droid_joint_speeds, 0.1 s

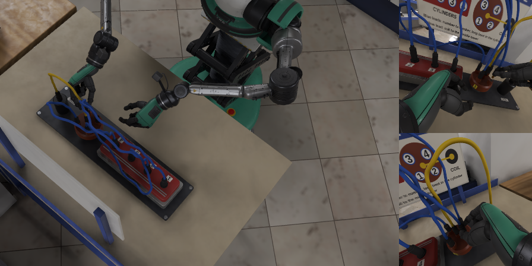R joints 123 37 -106 82 60 -45 119, 759 -117 134, 47 60 -65, 78 -63 -1, 3, tips 15 35 124, 16 60 124, 7 45 63, -10 43 55, -22 42 50. L joints 121 34 -110 95 52 -33 128, 681 -14 88, 26 -76 -60, -94 -33 1, 15, tips 15 -26 125, 15 -68 126, 7 -43 74, -10 -40 66, -22 -39 60. Torso joints 154. Base. Camera 1178 515 1559, -38 -18 -91, -61 78 10

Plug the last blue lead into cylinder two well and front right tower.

[0.00, 0.00, 0.00, 0.00, 0.00, 0.00, 0.00, 1.00, 0.000, 0.000, 0.000, 0.000, 0.000, 0.000, 0.000, 0.000, 0.000, 0.000, 0.000, 0.000, 0.000, 0.000, 0.000, 0.00, 0.02, 0.00, 0.01, -0.01, 0.00, 0.00, 0.84, 0.000, 0.000, 0.000, 0.000, 0.000, 0.000, 0.000, 0.000, 0.000, 0.000, 0.000, 0.000, 0.000, 0.000, 0.000, 0.000, 0.000, 0.000, 0.00]
